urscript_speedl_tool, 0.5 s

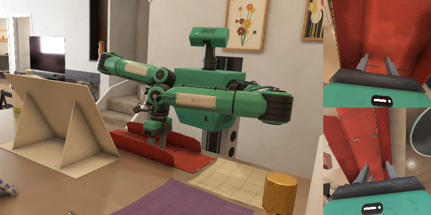R -19 295 1051, -19 95 -26, 57 32 76, 50. L 2 351 920, 0 100 0, 61 0 79, 50. Base. Camera 1286, 1 20 98, 100 -6 0

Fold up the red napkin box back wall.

speedl(in_tool([0.024, 0.053, -0.050, -0.35, 0.00, -0.02]), a=5) # right
rq_move(161) # right
speedl(in_tool([0.000, 0.000, 0.000, 0.00, 0.00, 0.00]), a=5) # left
rq_move(138) # left
set_base([0.000, 0.000, 0.000])
